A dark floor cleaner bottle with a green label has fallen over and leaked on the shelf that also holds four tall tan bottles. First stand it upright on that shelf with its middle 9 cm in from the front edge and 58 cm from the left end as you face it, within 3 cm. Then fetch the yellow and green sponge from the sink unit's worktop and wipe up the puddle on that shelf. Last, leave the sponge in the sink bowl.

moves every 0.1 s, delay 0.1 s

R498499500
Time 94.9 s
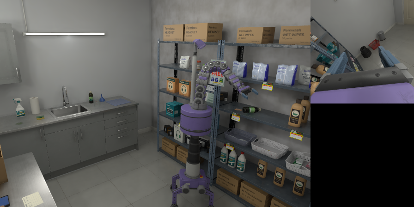C517 R716631731528524407408534481094e675582833

R499500500
R499503500e501504499
R499507499e500508499
R498511499e500513500
R498514500e500516500
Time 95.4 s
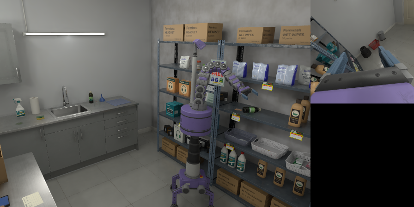C517 R716633731528524407408533481094e675586833

R498518500e500519500
R499521500e502522500
R499525499e504525500
R499524500e503524500
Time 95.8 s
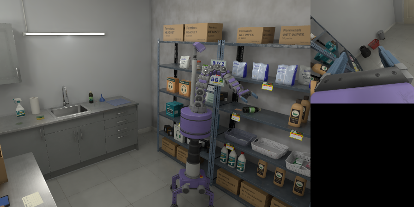C517 R716643731528524407408533481094e676595834

R498520500e501521500
R498518500e500520500
R498519499e500520500
R498519499e500520499
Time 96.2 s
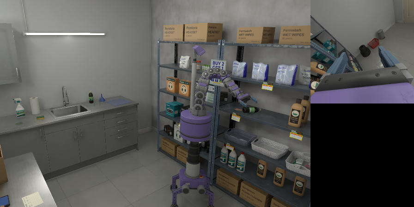C517 R716652731528524407408533481094e676604834

R498518500e500520500
R498520500e501521500
R499519500e501521500
R499518500e500520499
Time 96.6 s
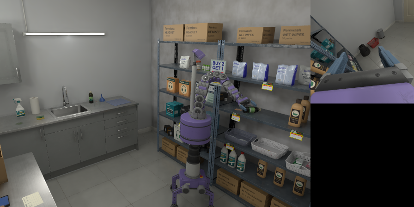C517 R716661731528524407408533481094e676613834

R498519500e500521499
R499521500e501522499
R499520499e501521499
R499519499e500520500
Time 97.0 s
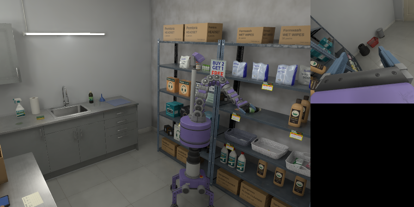C517 R716670731528524407408533481094e676623834

R498520500e501521500
R499519500e500520500
R499519500e500521500
R498520500e500522500
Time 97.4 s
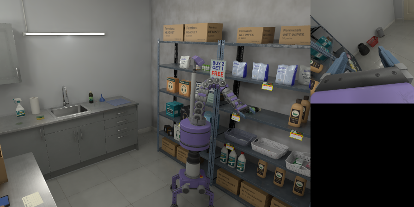C517 R716679731528524407408533481094e676632834

R498520500e500522500
R499521500e501522499
R499521499e501521499
R499519499e501520499
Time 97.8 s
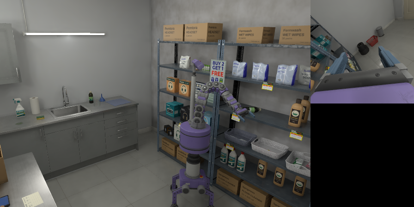C517 R716689731528524407408533481094e676641834

R498518500e500520500
R498520500e500521500
R499520500e501521500
R499518500e500520500
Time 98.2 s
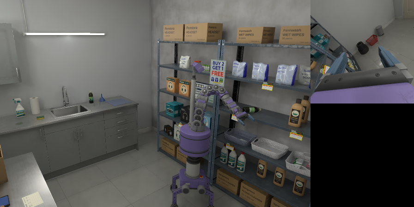C517 R716698731528524407408533481094e676650834

R499518500e499519500
R499516500e499518499
R499513499e498515499
R499509500e498511499
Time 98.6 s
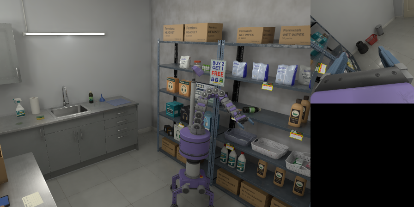C517 R716706731528524407408533481094e676658833

R499505500e499507500
hold
hold
R503499502502497501500
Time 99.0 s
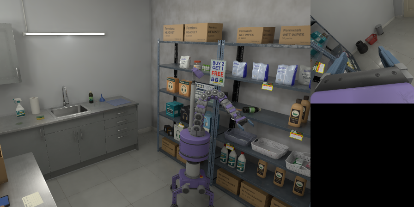C517 R716708731528524407408533481094e675659833

R508499505503494503500
R516498511506489506500
R524498518509483509500
R529496527510478512500
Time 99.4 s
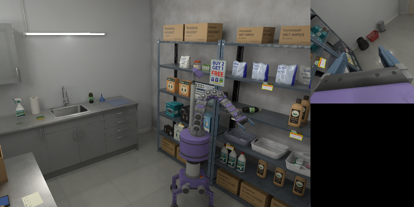C517 R722708734537532413408529472094e672657834

R531495535511475513500
R532494541511474512500
R531491544510474509500
R529490547509474508500e484473484
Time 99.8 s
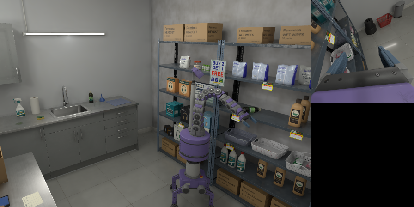C517 R736706750556552436419519445094e666647832

R528490549508475507500e488478487
R526490550507477505500
R524491551506479504500
R522489551506480503500
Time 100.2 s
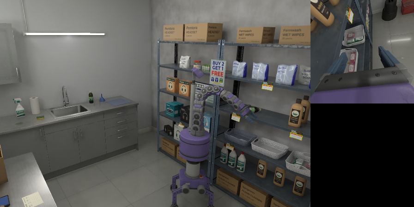C517 R747703770568564463440519423094e663640830

R522489552506480503500
R520489551505481502500
R519488551505481501500e502492495
R518488553505482500500e503493494
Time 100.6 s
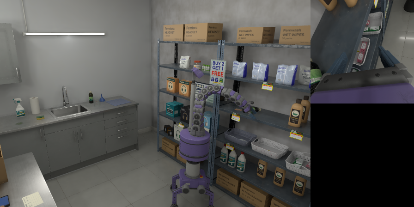C517 R757699793572569488462523410094e664637830

R517489551505483500500
R517489552505484500500
R517488551504485499500
R515489552504485499500
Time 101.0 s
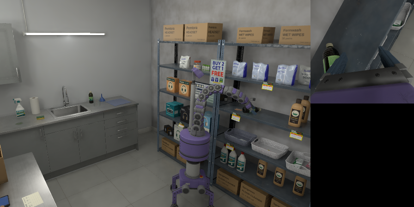C517 R766695815572569509484529406094e667636831

R514487552504485499500
R513488545504487498500
R511491538504489498500
R507493529503492499500e509500497
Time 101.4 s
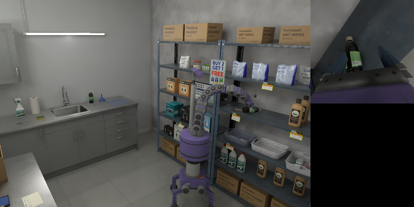C517 R772691835569567526503533406094e672636833

R504494518502495499500e506499497
R501496508
hold
hold
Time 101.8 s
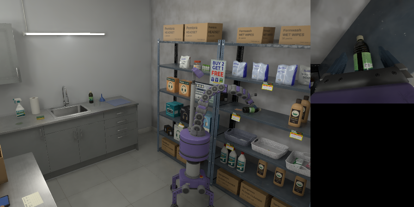C517 R774689842568566532509535407094e673636832

hold
hold
hold
R498497499
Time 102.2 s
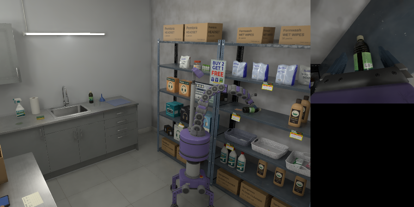C517 R774689842568566532510535407094e673636832

hold
R498498498
hold
hold
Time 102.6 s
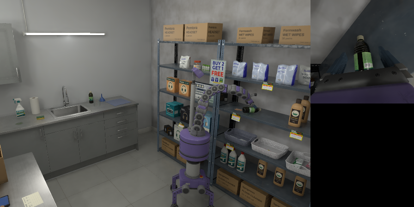C517 R774689842568566532510535407094e673636832

R498499502499499501500
R497502505497499503500
R497506508495499506500
R498509509492498508500
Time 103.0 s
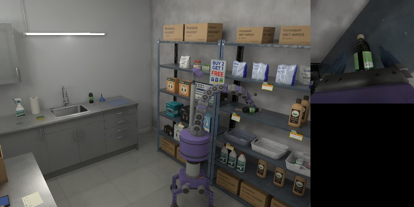C517 R773690844565569531509533406094e675637835

R498513510490496510500
R497517509489496512500
R497518508489497513500
R498518505489498513500
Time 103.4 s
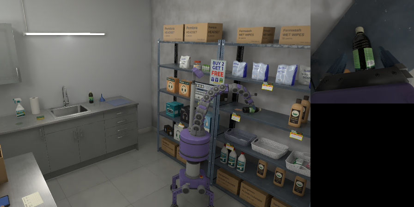C517 R773697848552583521509519402094e682641840

R498518502489498512500
R498518501490498511500
R498517500492499510500
R499514499494500508500
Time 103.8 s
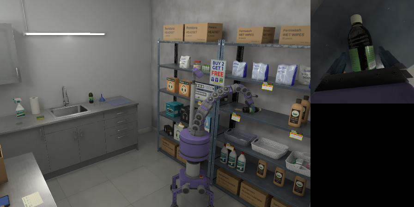C517 R772705850535593507509504401094e692648839

R500510498497500504500
R499505499499499502500
R498502499
R499500499500500500500
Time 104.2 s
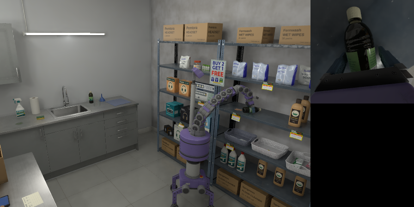C517 R772709850529596503510500400094e696651837

hold
hold
hold
R499501499
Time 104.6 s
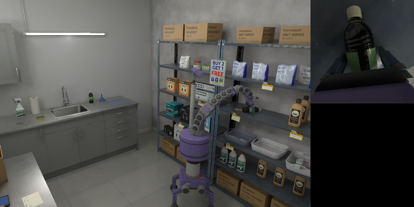C517 R773710850529596503510500400094e696651837

R499502499
R499503499
R498502498
R498502498
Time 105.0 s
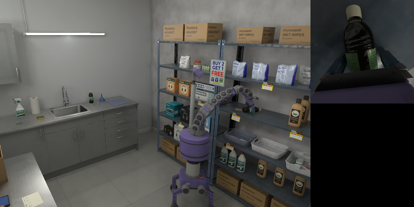C517 R773711850530595503510500400094e696652838

R498502499
R499503499
R499503499
R499498499
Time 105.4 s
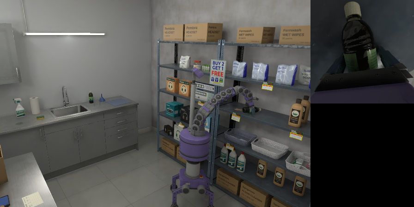C517 R773712850530595503510500400094e696652839

hold
hold
R498499499
hold
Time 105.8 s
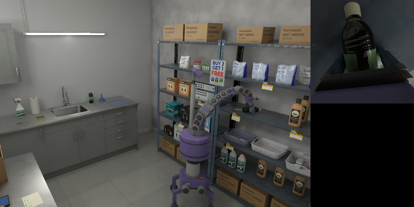C517 R773712850529596503510500400094e696652838

hold
R498498499500500500494
hold
R499498499500500500494
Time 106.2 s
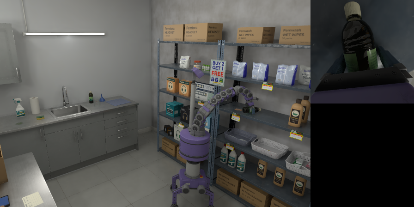C517 R772712850529596503510500400088e696652839

R499498499
R499498499500500500494
hold
R498499499500500500494
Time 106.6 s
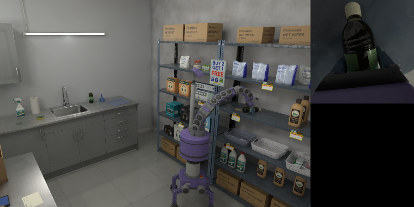C517 R773712850529596503510500400077e696652838

hold
R498499499500500500494
hold
R499499499500500500494
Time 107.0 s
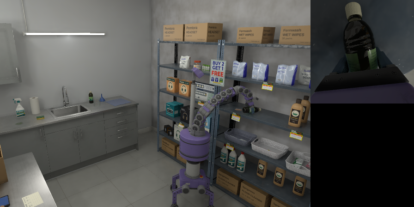C517 R773712850529596502510500400071e696652838

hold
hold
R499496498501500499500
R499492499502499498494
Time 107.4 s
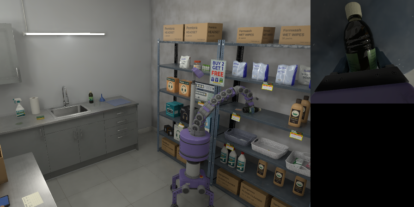C517 R773712850529596503510500400069e696652838

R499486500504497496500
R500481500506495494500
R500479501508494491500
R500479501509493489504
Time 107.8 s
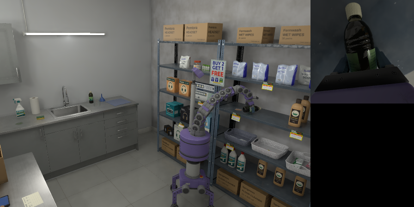C517 R773707850535593511515506401069e691647839

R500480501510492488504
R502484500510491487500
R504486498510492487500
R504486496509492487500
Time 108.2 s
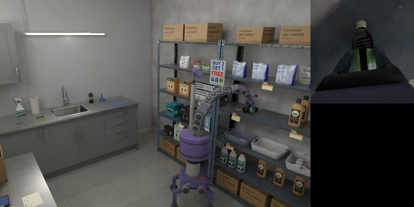C517 R774700851549582530530517406071e684643837

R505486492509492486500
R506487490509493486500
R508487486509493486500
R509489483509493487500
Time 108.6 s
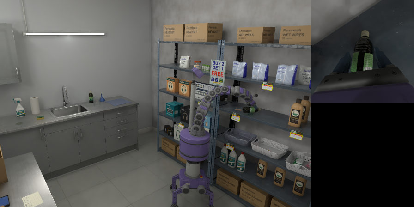C517 R777694848560565547544522413070e682641826

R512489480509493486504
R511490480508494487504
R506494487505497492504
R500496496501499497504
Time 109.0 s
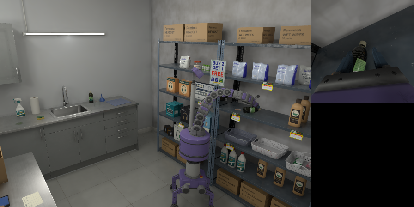C517 R782691840565546560557523421056e685643811

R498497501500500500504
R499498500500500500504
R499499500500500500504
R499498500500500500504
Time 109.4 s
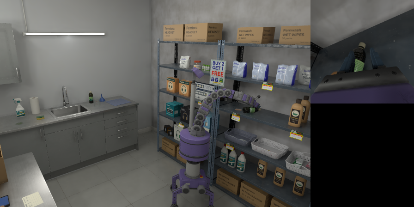C517 R783690840565545560557523421044e685643811

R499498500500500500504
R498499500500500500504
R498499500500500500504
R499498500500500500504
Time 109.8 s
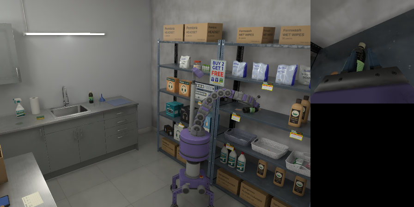C517 R782690840565546560557523421032e685643811

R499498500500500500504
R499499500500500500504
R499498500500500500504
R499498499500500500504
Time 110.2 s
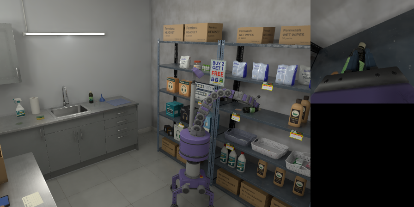C517 R782690840565546560557523421020e685643811

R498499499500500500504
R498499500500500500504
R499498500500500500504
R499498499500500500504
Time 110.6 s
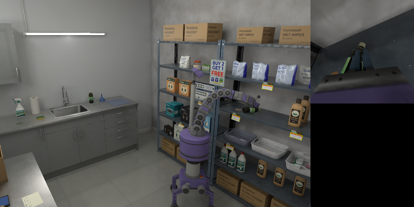C517 R782690840565546560557523421008e685643811

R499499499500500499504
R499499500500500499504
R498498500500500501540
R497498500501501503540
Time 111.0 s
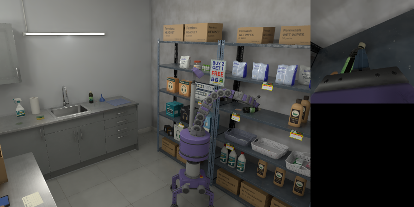C517 R783690840565546560557523421000e685643811

R496499500502502505540
R494500501503502508540
R492501501503503511540
R491501501503504513540
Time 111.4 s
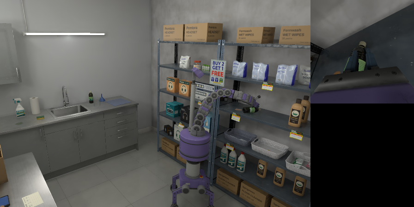C517 R781691840562550560552531420035e685642813

R490500502504505514540
R490500501504505515540
R490501501504505515540
R489502502504506515536
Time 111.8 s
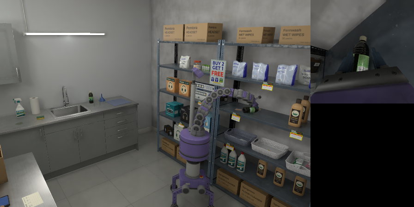C517 R777692841555560559538545419063e685641816

R490500501503506514500
R491499501502505513500
R493500501502504510500
R495500500501503507500
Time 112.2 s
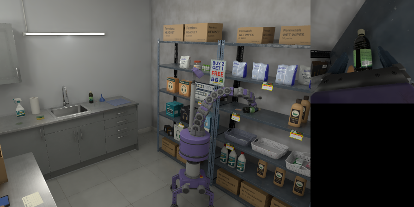C517 R773693842547568557520554418094e686641817

hold
R498499500501500501500
hold
R499498500500500500500
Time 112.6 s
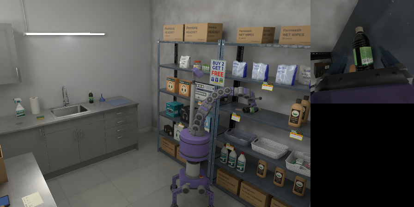C517 R773693842545569557516556419094e686641817

R499498500
hold
hold
hold
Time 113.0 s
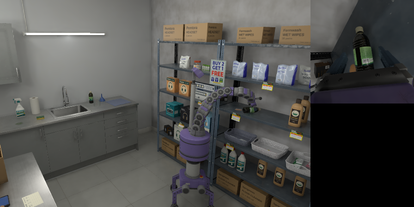C517 R773693842545569556516556419094e686641817

R499498501
hold
hold
hold
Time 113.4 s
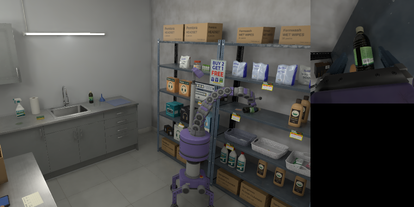C517 R773693842545569556516556419094e686641817

R498500501498499501500
R498502504496499501500
R497504508492498502500
R496507511488497503500
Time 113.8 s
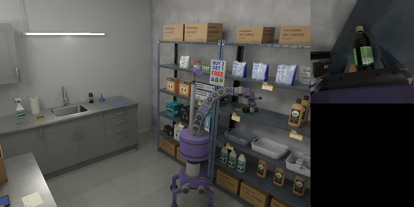C517 R773694844543572554516552416094e687641820

R497510512485497504500
R498511511483497504500
R497514509482497505500
R497514508482497505500
